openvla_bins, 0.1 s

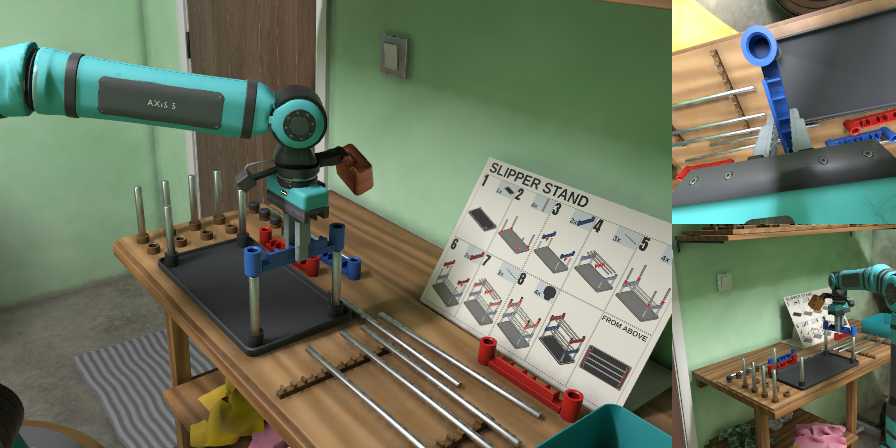R -64 43 1110, -3 91 42, -59 -35 73, 17. Base. Camera 671, 2 -91 -41

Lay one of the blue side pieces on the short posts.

128 130 128 128 128 128 0 128 128 128
